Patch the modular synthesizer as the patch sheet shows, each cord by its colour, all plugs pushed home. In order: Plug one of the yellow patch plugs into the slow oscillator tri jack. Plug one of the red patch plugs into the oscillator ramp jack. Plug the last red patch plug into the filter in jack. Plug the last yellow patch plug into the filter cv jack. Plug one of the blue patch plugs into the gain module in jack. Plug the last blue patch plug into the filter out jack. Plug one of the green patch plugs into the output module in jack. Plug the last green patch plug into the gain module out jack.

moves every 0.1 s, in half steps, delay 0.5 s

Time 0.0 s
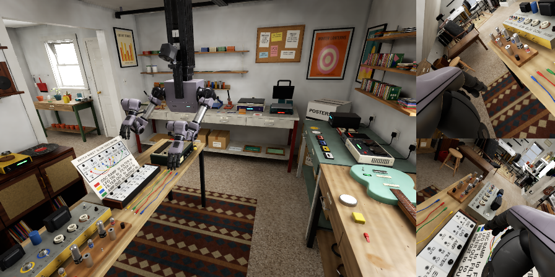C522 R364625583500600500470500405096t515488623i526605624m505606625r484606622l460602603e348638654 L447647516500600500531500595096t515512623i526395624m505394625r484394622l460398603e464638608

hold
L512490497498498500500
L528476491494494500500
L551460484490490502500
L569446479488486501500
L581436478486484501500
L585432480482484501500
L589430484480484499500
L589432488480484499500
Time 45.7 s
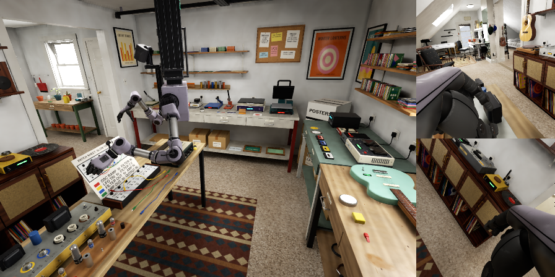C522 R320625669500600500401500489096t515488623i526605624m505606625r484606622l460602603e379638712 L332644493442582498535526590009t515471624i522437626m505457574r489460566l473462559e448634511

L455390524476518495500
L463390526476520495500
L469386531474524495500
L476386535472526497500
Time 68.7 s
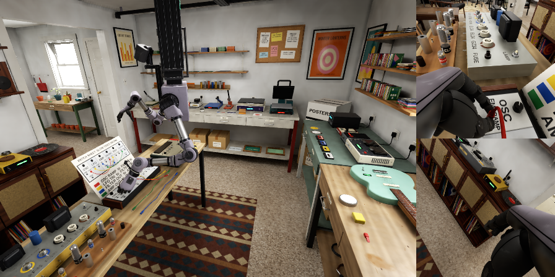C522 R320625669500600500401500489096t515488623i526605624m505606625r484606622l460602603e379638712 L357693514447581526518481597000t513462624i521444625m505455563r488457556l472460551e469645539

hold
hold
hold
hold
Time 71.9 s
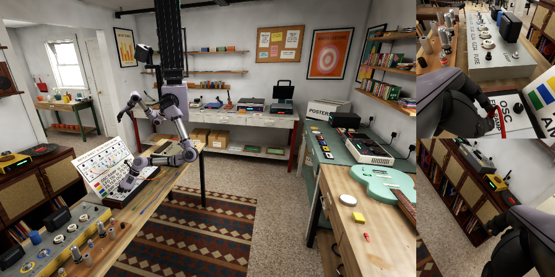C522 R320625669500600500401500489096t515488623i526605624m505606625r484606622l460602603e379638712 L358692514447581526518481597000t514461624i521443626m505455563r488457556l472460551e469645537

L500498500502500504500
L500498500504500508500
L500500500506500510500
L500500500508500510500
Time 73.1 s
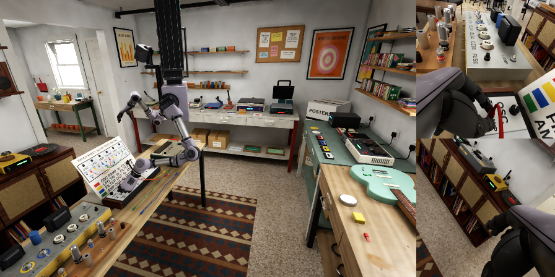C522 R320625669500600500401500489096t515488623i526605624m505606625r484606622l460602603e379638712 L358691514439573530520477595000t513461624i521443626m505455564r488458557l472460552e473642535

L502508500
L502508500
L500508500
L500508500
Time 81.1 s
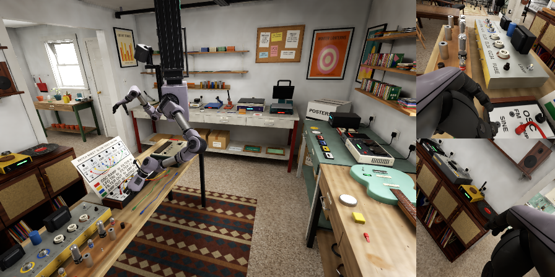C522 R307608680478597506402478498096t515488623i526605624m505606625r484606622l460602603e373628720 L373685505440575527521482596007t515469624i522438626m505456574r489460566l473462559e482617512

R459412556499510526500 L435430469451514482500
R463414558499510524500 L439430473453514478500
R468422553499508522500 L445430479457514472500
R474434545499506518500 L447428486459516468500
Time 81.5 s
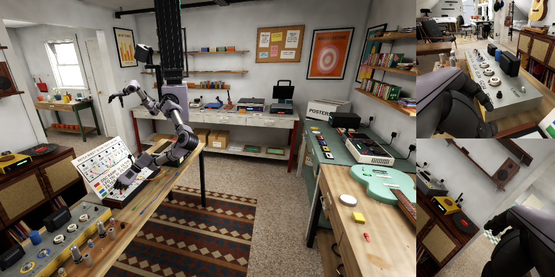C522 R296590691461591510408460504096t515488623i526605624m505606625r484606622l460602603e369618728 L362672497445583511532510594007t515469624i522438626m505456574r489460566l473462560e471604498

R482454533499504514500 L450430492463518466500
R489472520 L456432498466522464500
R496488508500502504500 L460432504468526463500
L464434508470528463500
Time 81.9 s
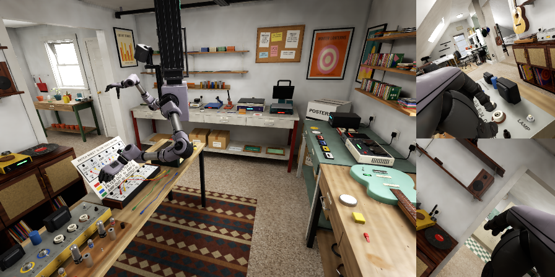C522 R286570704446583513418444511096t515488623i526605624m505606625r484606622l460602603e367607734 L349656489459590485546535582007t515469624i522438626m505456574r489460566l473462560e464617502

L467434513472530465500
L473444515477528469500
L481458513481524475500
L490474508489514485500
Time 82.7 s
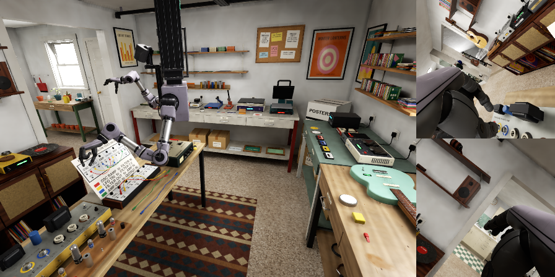C522 R283561710439578514423437513096t515488623i526605624m505606625r484606622l460602603e367602737 L333628489492587452587530539007t515469624i522438626m505456574r489460566l473462560e426639517

hold
B498501504
B493505516
B485510533
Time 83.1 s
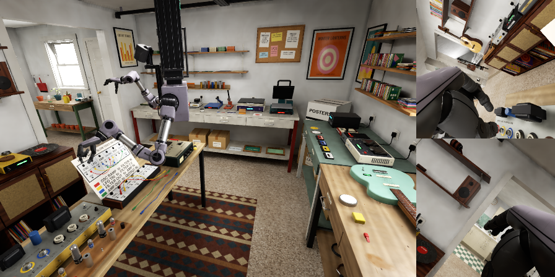C522 R283561710439578514423438513096t515488623i526605624m505606625r484606622l460602603e367602737 L333625490494586449590526534007t515469624i522438626m505456574r489460566l473462560e421639519

B477515549
B472517559
B469518564
R500500500 B469518565
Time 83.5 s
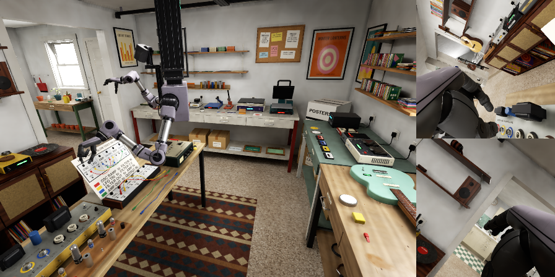C522 R282561708439578513423437513096t515488623i526605624m505606625r484606622l460602603e367602737 L334626489494586449590527535007t515469624i522438626m505456574r489460566l473462560e422640519

L502500500498500500500 B472518560
B477515551
B483511537
B491505520
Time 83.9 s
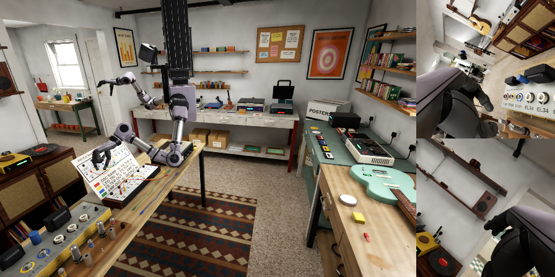C522 R283561678438578504422438501096t515488623i526605624m505606625r484606622l460602603e362602721 L368626468502586449583527548007t515469624i522438626m505456574r489460566l473462560e447640512

B496503509
B496506515
B491514531
B485521548
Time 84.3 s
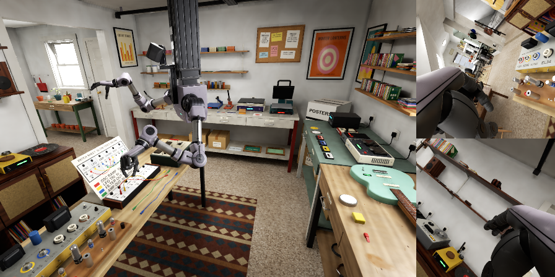C522 R289561644438578493423438487096t515488623i526605624m505606625r484606622l460602603e359602699 L409625453511586450574527562007t515469624i522438626m505456574r489460566l473462560e481640510

B480525558
L500500500 B477527565
B478527565
B480526560
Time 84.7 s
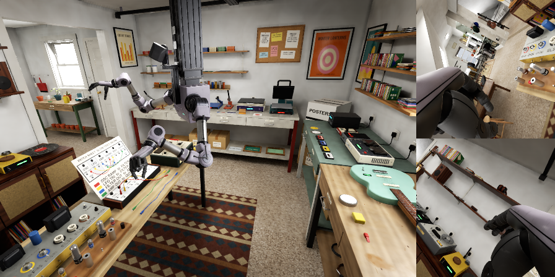C522 R291561634438578490424437483096t515488623i526605624m505606625r484606622l460602603e359602693 L421626449513586450570527566007t515469624i522438626m505456574r489460566l473462560e491640510

B483523552
B488516538
B493509523
B497504510
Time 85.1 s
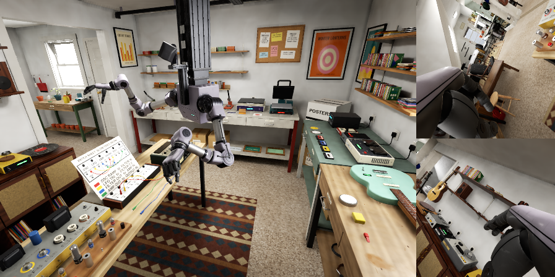C522 R304561596441578479428438470096t515488623i526605624m505606625r484606622l460602603e360602668 L466625438522586453557527577007t515469624i522438626m505456574r489460566l473462560e521640510

B498507513
B496515528
B493524545
B491530558
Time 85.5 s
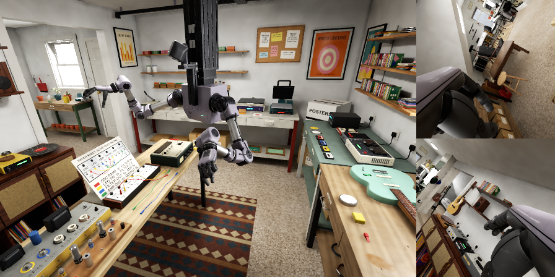C522 R319561568445578471433438460096t515488623i526605624m505606625r484606622l460602603e365602645 L502625435529586457546527585007t515469624i522438626m505456574r489460566l473462560e549640515

B489533564
B488535566
B489533561
B492528553
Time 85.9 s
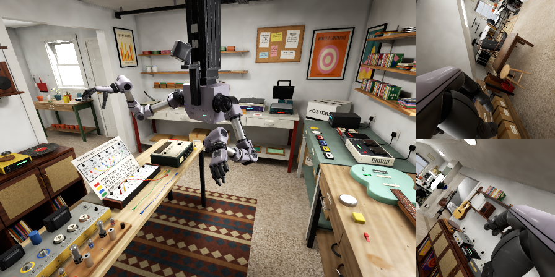C522 R327561555447578467436438455096t515488623i526605624m505606625r484606622l460602603e367602636 L517626434531586459540527588007t515469624i522438626m505456574r489460566l473462560e557640517

B494521540
B496512525
B499505511
B501506512
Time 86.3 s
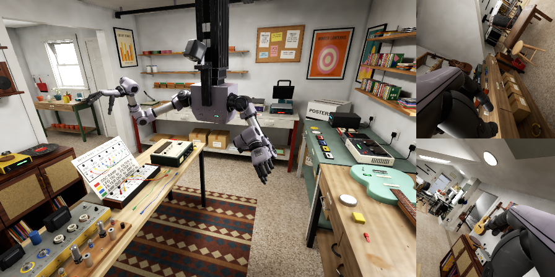C522 R355561517455578457446438444096t515488623i526605624m505606625r484606622l460602603e378602606 L566625436539586466522527594007t515469624i522438626m505456574r489460566l473462560e587640525

B502514526
B502524544
B502531556
B502536563
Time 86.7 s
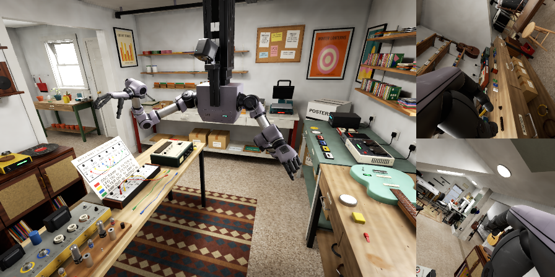C522 R373561499459578453452438438096t515488623i526605624m505606625r484606622l460602603e388602587 L592625441542586470512527595007t515469624i522438626m505456574r489460566l473462560e607640533

B502537566
B502535563
B502530555
B501522541
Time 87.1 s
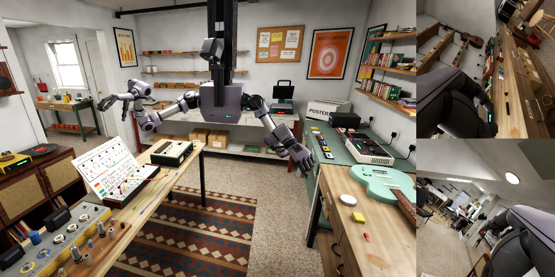C522 R390561482464578449459438434096t515488623i526605624m505606625r484606622l460602603e395602574 L613626445545586475503527596007t515469624i522438626m505456574r489460566l473462560e617640537

B501514526
B501506512
B503505511
B506511524
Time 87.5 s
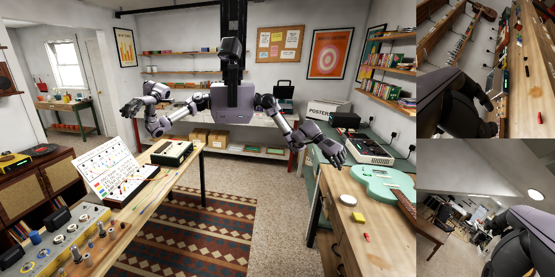C522 R430561453475578443472438427096t515488623i526605624m505606625r484606622l460602603e417602544 L656625460549586484484527595007t515469624i522438626m505456574r489460566l473462560e642640552

B510521542
B513528555
B514532562
B514534566
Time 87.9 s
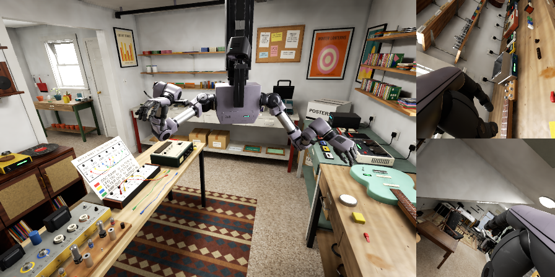C522 R446561444479578441477438425096t515488623i526605624m505606625r484606622l460602603e429602531 L671625468550586487477527594007t515469624i522438626m505456574r489460566l473462560e652640560

B514532563
B513528556
B510521543
B506514529
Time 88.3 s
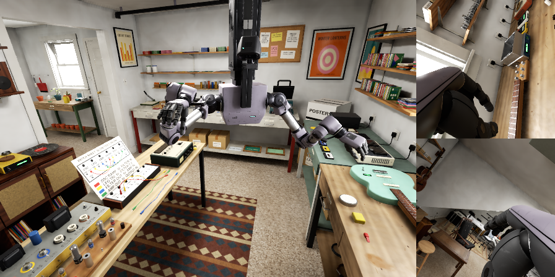C522 R476561427487578439488438423096t515488623i526605624m505606625r484606622l460602603e444602515 L696625481551586494465527590007t515469624i522438626m505456574r489460566l473462560e663640568

hold
hold
hold
hold
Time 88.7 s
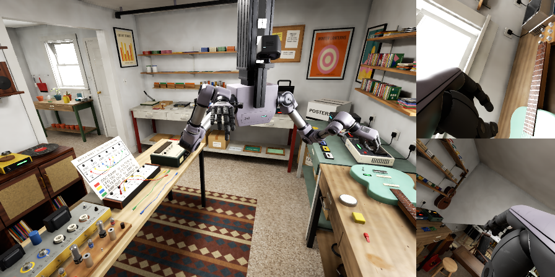C522 R521561412498578438502438422096t515488623i526605624m505606625r484606622l460602603e475602491 L727625504551586503449527582007t515469624i522438626m505456574r489460566l473462560e679640584

hold
hold
hold
Rm500493500r500499500
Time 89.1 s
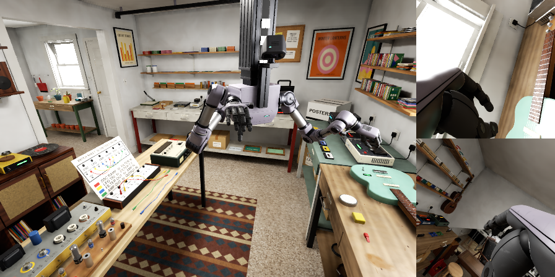C522 R529561410500578437505438422096t515488623i526605624m505606625r484606622l460602603e483602485 L732626509551586505446527580007t515469624i522438626m505456574r489460566l473462560e683640589

Rm500467494r502480500l502492504
Rm500445473r504448487l508464505
Ri500499500m500449457r505438457l512440485
Rm500472461r503459448l510447458
Rr501486463l505473455
Rm500497492r500499484
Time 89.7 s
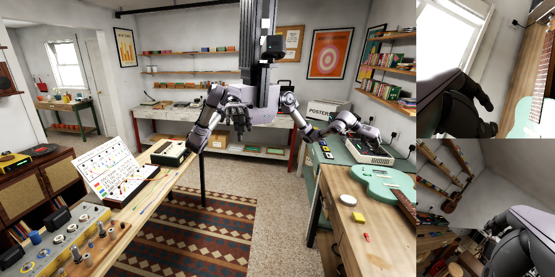C522 R529561410501578437505438422096t515488623i526605624m505605625r484606622l460602603e483602486 L732625509551586506446527580007t515469624i522438626m505456574r489460566l473462560e683640589

Rm500500494r500500494l500501490
hold
R502500500l500501497
R506502500500496496500
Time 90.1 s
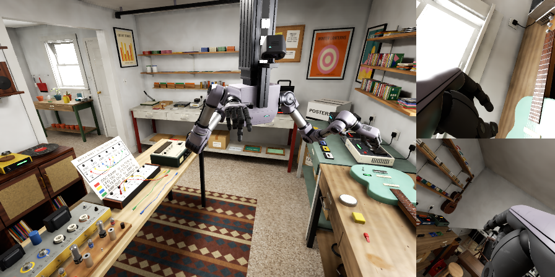C522 R529561410501578437505438422071t515488623i526604625m505545585r489541583l473541589e483602486 L732625509551586505446527580007t515469624i522438626m505456574r489460566l473462560e683640589

R512502499500492492500
R518504499501488488500
R524504499501486482500
R528502501501482478500
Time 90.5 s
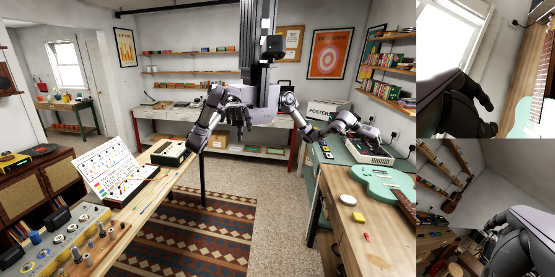C522 R529561410501578437505438422071t515488623i526604624m505543575r489540567l473537561e483602486 L732625509551586505446527580007t515469624i522438626m505456574r489460566l473462560e683640589

R532502503501478472500
R536500508502476466500
R536492510504474458500
R533486514508474450500
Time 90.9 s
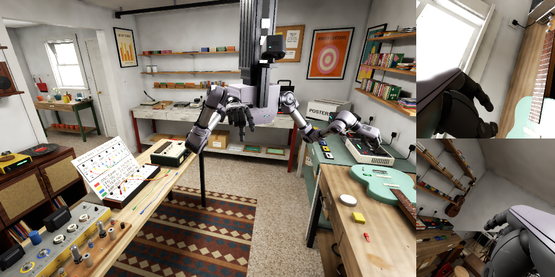C522 R532562410508578438505437422071t515488623i526604624m505544574r489540566l473538559e482602486 L732625509551586505446527580007t515469624i522438626m505456574r489460566l473462560e683640589

R527476517511474444500
R527464521511472432500
R537446528514470415500
R547430534521466397500
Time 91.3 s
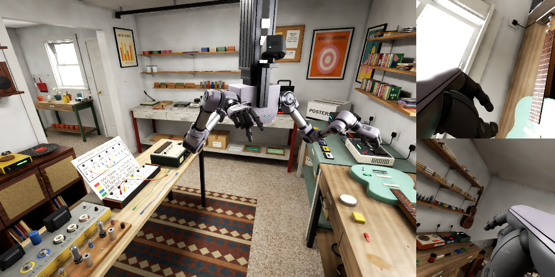C522 R540562411534574442504437422071t515488623i526604624m505544574r489540566l473538559e479603489 L732625509551586505446527580007t515469624i522438626m505456574r489460566l473462560e683640589

R542418542527460385500
R520414543532456375500
R488418534538454372500
R457432520542450366500
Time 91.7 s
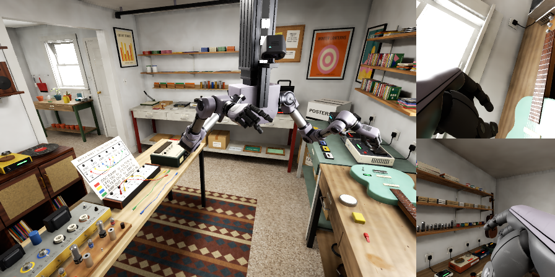C522 R548556415572554458494443418071t515488623i526604624m505544574r489540566l473538559e474604493 L732625509551586505446527580007t515469624i522438626m505456574r489460566l473462560e683640589

R426454505544448364500
R402482488544446362500
R385518469544446358500
R380560453545448356500
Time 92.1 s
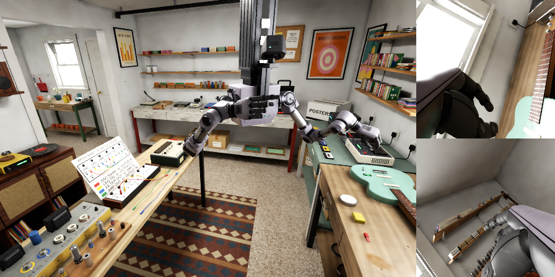C522 R557536425598484487483472405071t515488623i526604624m505544574r489540566l473538559e479612493 L732625509551586506446527580007t515469624i522438626m505456574r489460566l473462560e683640589

R388600445540454360500
R398636443538460358500
R418670448538468358500
R446690460536478363500
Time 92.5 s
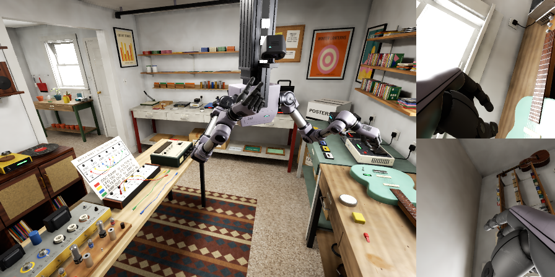C522 R539522426541409497515510402071t515488623i526604624m505544574r489540566l473538559e489624496 L732626509551586505446527580007t515469624i522438626m505456574r489460566l473462560e683640589

R469710471536486365500
R499730476542494374500
R531744477551498388500
R557730485556498408500
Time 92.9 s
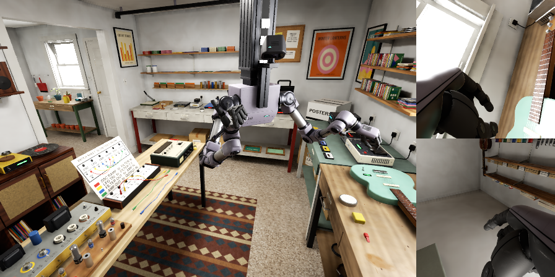C522 R510543413446424464557499418071t515488623i526604624m505544574r489540566l473538559e501635502 L732625509551586505446527580007t515469624i522438626m505456574r489460566l473462560e683640589

R570706495555496426500
R576680511551496438500
R581662526551498444500
R580636536546498450500
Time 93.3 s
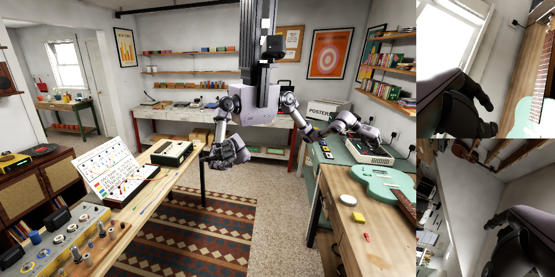C522 R501592405417512445548466419071t515488623i526604624m505544574r489540566l473538559e512644509 L732625509551586506446527580007t515469624i522438626m505456574r489460566l473462560e683640589

R576614541542498456500
R568594543538500464500
R560576541533500471500
R552560536527500477500
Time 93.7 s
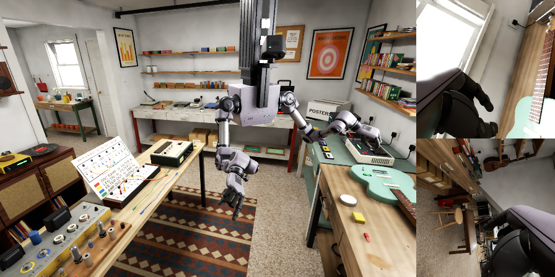C522 R517642405445575463532478408071t515488623i526604624m505544574r489540566l473538559e522648514 L732625509551586506446527580007t515469624i522438626m505456574r489460566l473462560e683640589

R537542530519500483500
R525526521515500487500
R514514511508500492500
hold
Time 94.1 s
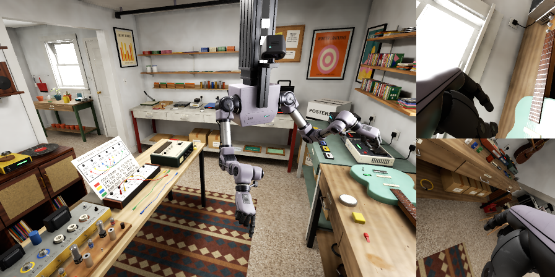C522 R535669415474596492528499404071t515488623i526604624m505544574r489540566l473538559e527649517 L732625509551586506446527580007t515469624i522438626m505456574r489460566l473462560e683640589

hold
R500500500
hold
R498500504502502500500t500502500i499494501
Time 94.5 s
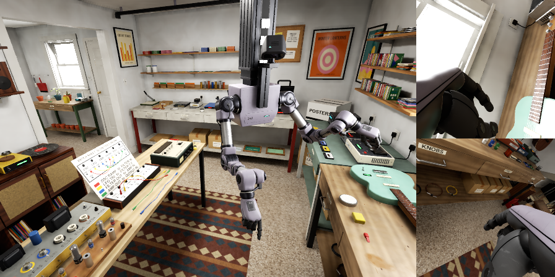C522 R544680423488599508529511405071t515488623i526604624m505544574r489540566l473538559e530649518 L732625509551586506446527580007t515469624i522438626m505456574r489460566l473462560e683640589

R483506519506508500500t500505501i499491501
R466512539512516503500i499492501
R449520562518526505500t500506501i500494500
R436526577522534505500t500507501i500495500
R430528585524538505500t500506500i500495500
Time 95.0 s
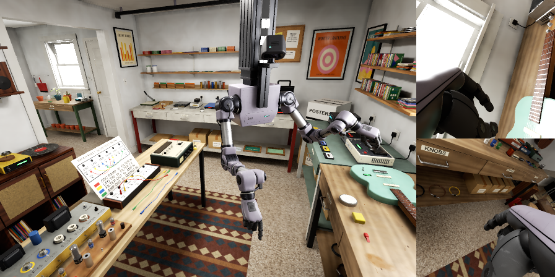C522 R545681423489599509529512405071t515488623i526604625m505544574r489540566l473538559e530649518 L732625509551586506446527580007t515469624i522438626m505456574r489460566l473462560e683640589

R428528587524538507500t500505500i500494500
R426528591524538509500t500504500i500494500
R426528591524540509500t500505500i500495500
R424526593526542509500t500505500i500495500
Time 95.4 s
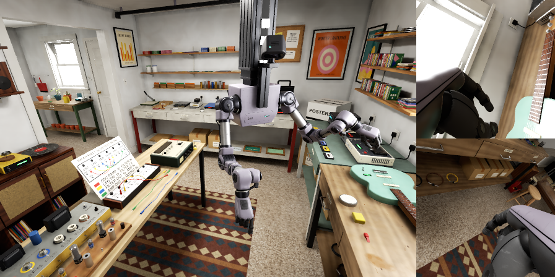C522 R536684434489597521514522404059t515494624i525594626m505544574r489540566l473538559e526652522 L732625509551586505446527580007t515469624i522438626m505456574r489460566l473462560e683640589

R426522591524540511500t500505500i500495500
R424520593524538511500t500505500i500495500
R424520593524540511500t500504500i500495500
R422518593521540513500t500504500i500495500
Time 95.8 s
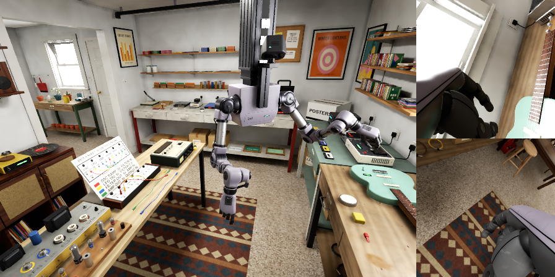C522 R521690454493591540484539409049t515501624i524586626m505544574r489540566l473538559e514654533 L732625509551586505446527580007t515469624i522438626m505456574r489460566l473462560e683640589

R424518591521540515500i500495500
R422516593521540515500t500503500i500495500
R420514594521540517500t500503500i500495500
R420512594521540517500t499504500i499495500
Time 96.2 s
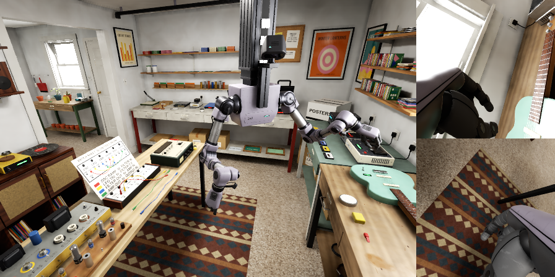C522 R504694476501583556455551426040t515507624i524581626m505544574r489540566l473538559e497653544 L732625509551586505446527580007t515469624i522438626m505456574r489460566l473462560e683640589

R422512591519540517500t499504500i499495500
R418510592519540519500t500505500i500495500
R420508592519540519500t500505500i499495500
R418508594519540521500t500505500i499495500
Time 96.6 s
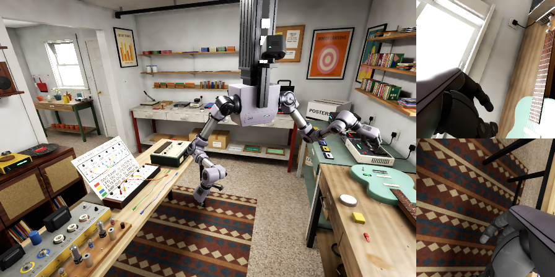C522 R488698497511574566430553453033t516510624i523574626m505544574r489540566l473538559e477643554 L732625509551586505446527580007t515469624i522438626m505456574r489460566l473462560e683640589

R418506592519540523500t500505500i500495500
R418506594519540525500t500505500i500495500
R418504592519540525500t500505500i500495500
R418504590519540525500t500505500i500495500
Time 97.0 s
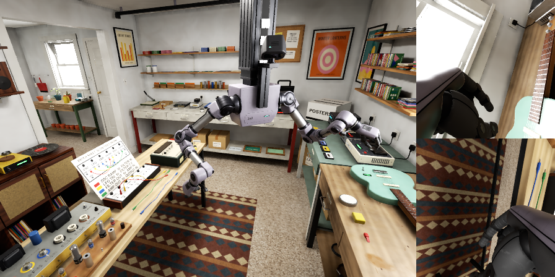C522 R471700518523566571413547484025t515516624i522568626m505544574r489540566l473538559e457624558 L732625509551586505446527580007t515469624i522438626m505456574r489460566l473462560e683640589

R416502588517538525500t500505500i500495500
R416502590517538527500t500505500i500496500
R416502590519538529500t500505500
R422502587517536529500t500505500
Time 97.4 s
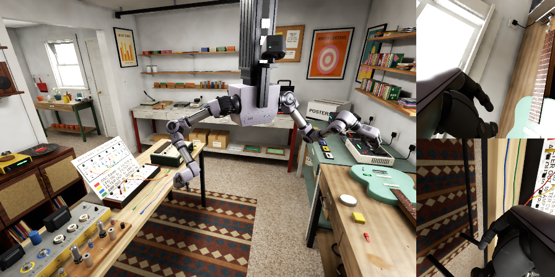C522 R453701539534561572406530519016t515521624i522562626m505544574r489540566l473538559e445605556 L732625509551586505446527580007t515469624i522438626m505456574r489460566l473462560e683640589

R426502581517534529500t500505500i500499500
R435504567515528525500t500505500
R447506558513522521500t500505500
R460504544509518518500t500502500i500499500
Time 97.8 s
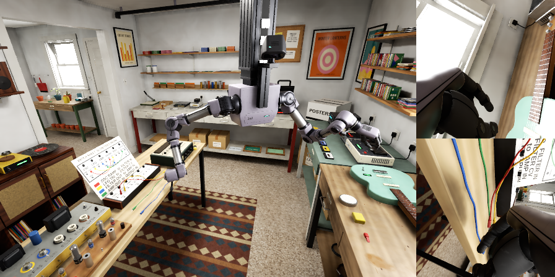C522 R434702559543559568413507549008t515527625i521556626m505544574r489540566l473538559e443600558 L732625509551586505446527580007t515469624i522438626m505456574r489460566l473462560e683640589

R473504531507512512500t500507498i499493497m500500499r500500499
R485504515t500503500i500500499m500500501r500500499
R498502504502500502500i500502500r500500501
R500500500m500500501r500500501
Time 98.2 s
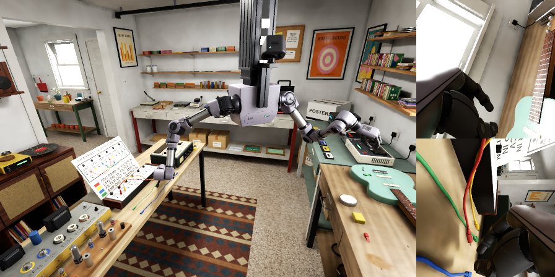C522 R419702575548560563429484569001t515533625i521555626m505544574r489540566l473538559e447608563 L732625509551586505446527580007t515469624i522438626m505456574r489460566l473462560e683640589

hold
hold
R500504500
R498514500498500500500
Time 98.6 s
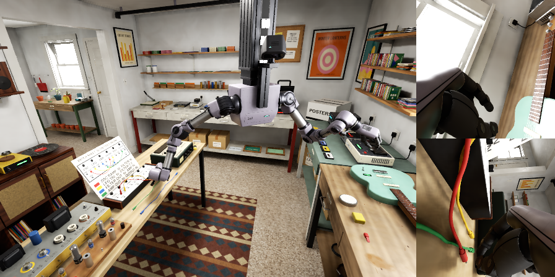C522 R414703581549561562437476573000t515538624i521552624m505544574r489540565l473538559e451616564 L732625509551586506446527580007t515469624i522438626m505456574r489460566l473462560e683640589

R498526502
R498526502
R500520500
R500512498
hold
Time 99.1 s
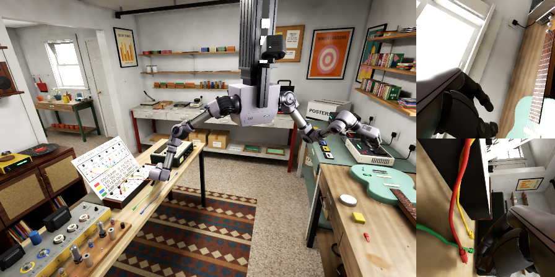C522 R414703581548561563436475573000t515538625i521555625m505544575r489540566l473538559e451616564 L732625509551586505446527580007t515469624i522438626m505456574r489460566l473462560e683640589

hold
R502502500i500499500
R506502498
R510502498
